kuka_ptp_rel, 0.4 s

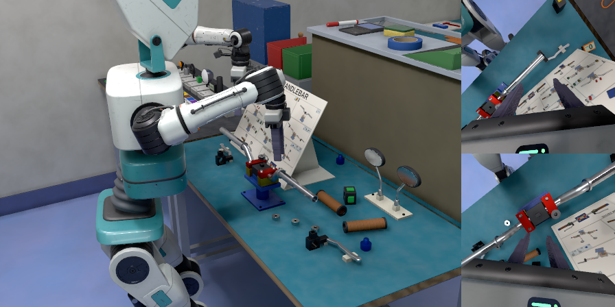R joints 109 3 -109 85 -72 75 102, 451 32 170, 6 -2 -100, 43 90 1, 43. L joints 124 63 -110 116 -72 97 30, 376 302 248, -4 5 -100, 35 93 3, 81. Torso joints 337. Base. Camera 40 -1574 930, 14 90 -41, 98 -17 -5

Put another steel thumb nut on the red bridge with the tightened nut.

R: PTP_REL {A1 -2.58, A2 6.18, A3 0.93, A4 3.40, A5 -5.38, A6 -1.68, A7 -30.75}
L: PTP_REL {A1 0.01, A2 -0.06, A3 0.01, A4 0.01, A5 0.02, A6 0.01, A7 0.06}
